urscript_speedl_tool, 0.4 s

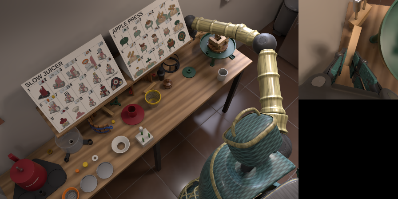R 205 1472 1324, 10 95 29, 58 18 -79, 19. Base. Camera 2323, -5 87 50, 100 5 0

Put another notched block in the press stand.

speedl(in_tool([0.096, 0.079, -0.200, -0.06, -0.01, -0.04]), a=5)
rq_move(238)
set_base([0.000, 0.000, 0.000])
